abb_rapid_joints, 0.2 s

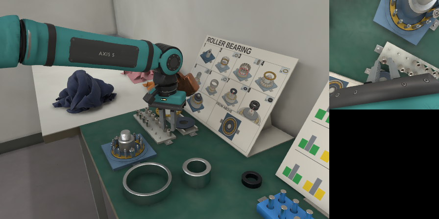R joints 17 16 92 0 72 -31, 776 -212 46, 0 0 -100, -25 97 0, 23. Camera 194 -679 486, 69 57 -45, 61 -79 -6
MoveAbsJ [16.6,16.0,92.0,0.2,72.0,-31.4], vmax, fine, tool0;
g_MoveTo 22.9;

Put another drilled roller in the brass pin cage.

MoveAbsJ [16.6,16.3,92.8,0.1,70.7,-31.4], vmax, fine, tool0;
